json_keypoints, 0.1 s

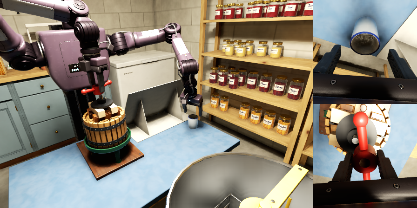R 350 -16 351, 0 0 -100, 94 34 0, 40. L 404 470 102, -10 29 -95, -94 -33 0, 81. Base. Camera 1048 -224 584, -75 52 -41, 59 81 -5
{"right": {"points": [349.5, -16.5, 471.4, 321.8, -26.6, 351.4, 377.8, -6.0, 351.5]}, "left": {"points": [416.2, 435.5, 215.9, 356.2, 452.8, 101.7, 451.4, 486.7, 101.5]}, "base": [0.0, 0.0, 0.000]}

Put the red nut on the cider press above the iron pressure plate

{"right": {"points": [328.9, -4.1, 469.9, 306.0, -13.5, 349.9, 352.1, 5.3, 350.0]}, "left": {"points": [416.4, 435.7, 215.6, 356.4, 452.9, 101.4, 451.6, 486.7, 101.1]}, "base": [0.0, -0.1, 0.000]}
